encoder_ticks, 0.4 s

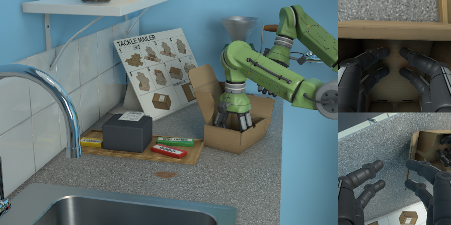R joints 6 -37 86 77 137 156 38, 436 -147 120, 17 35 -92, 11 92 37, 33, tips 19 -24 147, 18 25 147, -18 24 147, -18 -24 147. L joints -15 -15 75 49 127 140 -49, 484 88 18, 0 -1 -100, 98 -18 0, 13, tips 19 14 146, 18 -15 146, -18 -16 147, -18 16 147. Torso joints 743. Base. Camera 121 1423 532, 37 -88 -30, -92 -40 1
2122,1628,3025,2922,3610,3821,2476,33,19,-24,147,18,25,147,-18,24,147,-18,-24,147,1882,1879,2898,2605,3493,3638,1489,13,19,14,146,18,-15,146,-18,-16,147,-18,16,147,743,0,0,2048

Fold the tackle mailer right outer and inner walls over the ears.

2120,1636,3021,2916,3607,3819,2476,33,19,-24,147,18,25,147,-18,25,147,-18,-24,147,1882,1883,2873,2610,3505,3611,1509,24,18,20,148,18,-19,148,-18,-9,147,-18,18,147,742,0,0,2048
